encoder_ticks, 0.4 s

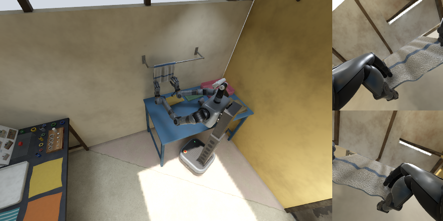R joints 48 29 -58 73 -97 -78 127, 667 -36 400, 94 -9 34, -34 3 94, 46, tips 16 1 123, 25 61 125, 6 66 125, -14 66 121. L joints 35 11 -11 66 10 52 16, 735 147 401, 82 -45 35, 30 -18 -94, 41, tips 17 -3 124, 24 -56 125, 6 -65 125, -14 -65 121. Torso joints 688. Base. Camera -261 1060 1469, 44 -49 -75, -71 -70 5
2595,2377,1391,2878,940,1163,3488,46,16,1,123,25,61,125,6,66,125,-14,66,121,2441,2178,1918,2802,2167,2635,2234,41,17,-3,124,24,-56,125,6,-65,125,-14,-65,121,688,0,0,2048

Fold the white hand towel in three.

2595,2377,1391,2878,940,1163,3488,38,16,1,123,23,52,125,6,58,125,-14,58,121,2441,2178,1918,2802,2167,2635,2234,33,17,-3,124,23,-48,124,6,-57,125,-14,-57,121,688,0,0,2048
